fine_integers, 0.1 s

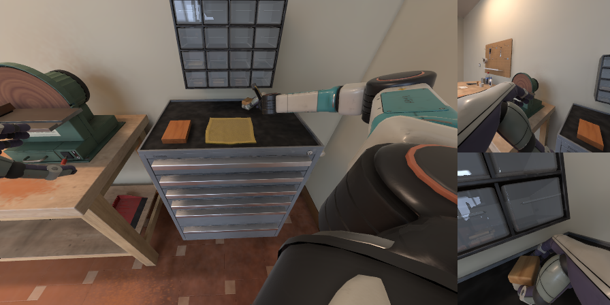R 530 -685 39, 82 -5 -57, 4 -99 14, 50, tips 16 13 123, 23 79 123, 7 75 123, -8 28 66, -17 31 57. L 466 7 198, 39 -70 -59, -91 -19 -37, 93, tips 15 10 122, 21 -103 119, 4 -105 123, -13 -106 119, -28 -101 98. Camera 104 -62 362, 51 -55 -66, -73 -68 0
52996,-68488,3850,26911,1557,13982,4953,1637,1265,12280,2314,7913,12331,705,7522,12290,-825,2827,6576,-1678,3101,5705,46577,715,19766,18608,-18072,12517,9310,1497,968,12203,2126,-10339,11906,400,-10491,12290,-1257,-10562,11937,-2837,-10150,9843

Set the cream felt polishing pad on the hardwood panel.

52793,-63583,4894,27131,2640,14186,3415,1637,4465,11380,2253,7007,12281,590,5461,11606,-825,2829,6284,-1628,3118,5784,46595,723,19763,18612,-18070,12520,9310,1497,968,12203,2126,-10339,11906,400,-10490,12291,-1257,-10562,11937,-2837,-10149,9843
